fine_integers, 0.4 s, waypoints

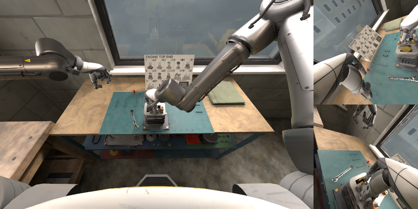R 494 32 210, 3 2 -100, 83 56 4, 4, tips 17 35 123, 18 66 124, 6 46 80, -11 44 72. L 581 288 297, 0 0 -100, -81 58 0, 13, tips 16 -30 123, 18 -72 124, 7 -47 80, -11 -44 71. Base. Head 0 50. Camera 133 3 668, 64 0 -77, 0 -100 0
49391,3231,21040,14669,27618,523,444,1710,3529,12278,1841,6556,12436,636,4630,8016,-1116,4381,7160,58054,28767,29665,14354,-27899,-1,1346,1619,-2959,12257,1792,-7173,12400,711,-4677,7961,-1093,-4356,7116,0,0,0,-15,8731

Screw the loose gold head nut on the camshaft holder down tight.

49391,3231,21040,18104,25484,554,0,1834,4394,12029,1991,5702,12066,635,4642,7617,-1116,4382,6913,58094,28711,29712,14355,-27899,-16,1287,1632,-2951,12256,1791,-7154,12392,707,-4679,7973,-1091,-4356,7125,2,1,2,-12,8730
